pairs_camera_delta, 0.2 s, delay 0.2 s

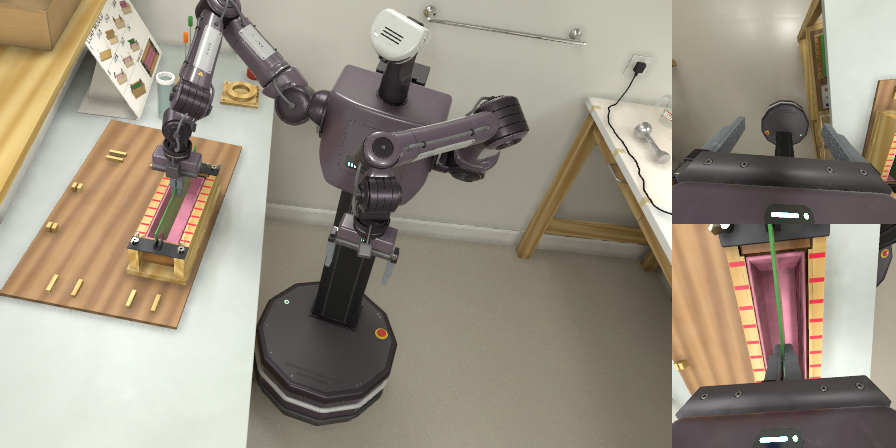R -405 -85 1613, -17 71 69, 98 20 4, 3. L 43 91 1297, -17 70 69, -95 -31 8, 110. Base. Camera 1280, 17 -70 -69

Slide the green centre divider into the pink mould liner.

R: position x=-6 y=+24 z=+24 rotation rx=-0.1 ry=-0.1 rz=+0.0 grip=-2 | L: position x=+0 y=+0 z=+0 rotation rx=+0.1 ry=+0.0 rz=+0.0 | base forward=+0 left=+0 turn_left=+0.0
